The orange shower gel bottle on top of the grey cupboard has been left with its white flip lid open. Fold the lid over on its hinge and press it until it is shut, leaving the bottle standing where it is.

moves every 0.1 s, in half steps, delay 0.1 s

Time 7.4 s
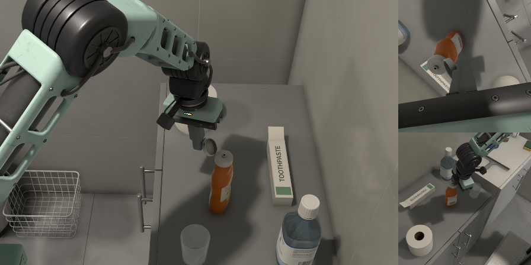C547 R503716436512599495408513537000e459603386

R518472493513500532500
R523478491513500532500
R523484491513500530500
R523492491507500518500
R524500490500500503500
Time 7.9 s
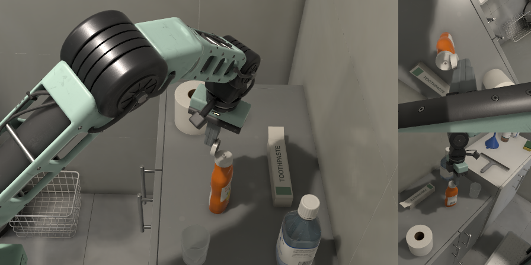C547 R508711434485599507409483537000e472607373

R523508491496500490500
R524514490494500483500
R520518491493500482500
R514522494493500482500
R510524496494500486500
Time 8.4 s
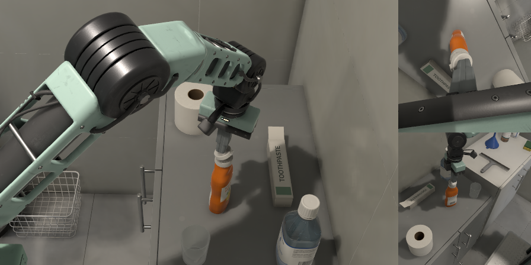C547 R515714431494600502408494538000e473609374

R504524499497500492500
R500526497
R497536497
R499542499
R497550497
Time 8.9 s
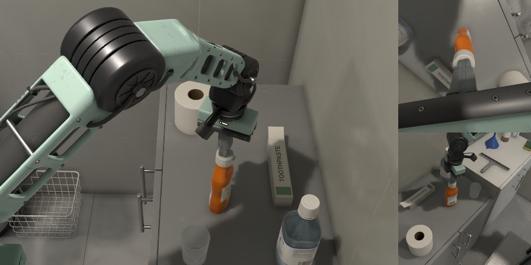C547 R516716431500600500407500538000e472609377

R497554497
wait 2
R497508497499500501540
R496462496499500501540
R489420492501500499540
R476394482501500499540
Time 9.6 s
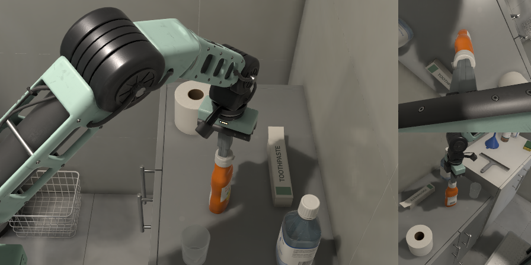C547 R516714431500600499407500538009e471608376

R459410468500500500540
R449434458500500500540
R446456453500500500531
R450472457
R469488472
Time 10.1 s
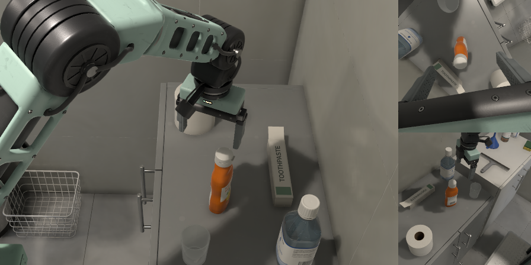C547 R506694422501600500407500538109e458592366

R487496490
hold
hold
hold
hold
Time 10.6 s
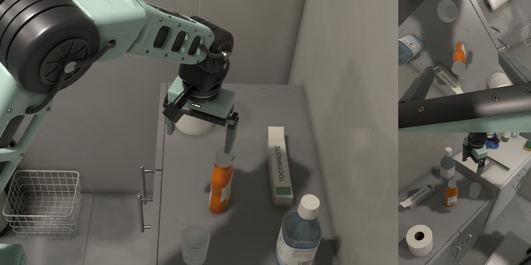C547 R502693419500600500407500538109e454589364

hold
hold
hold
hold
hold
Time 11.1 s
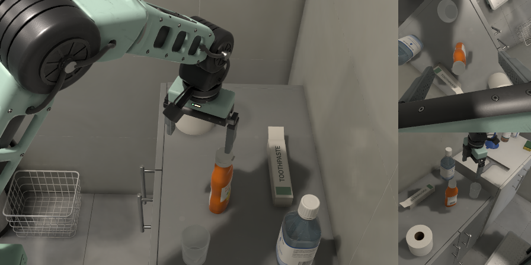C547 R502693419500600500407500538109e454589364

hold
hold
hold
hold
hold
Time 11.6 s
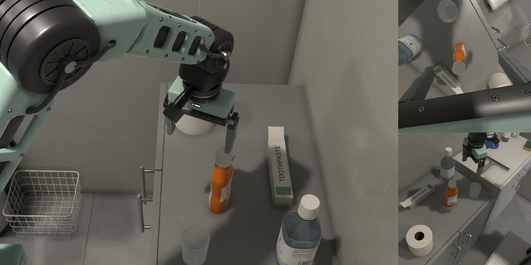C547 R502693419500600500407500538109e454589364

done
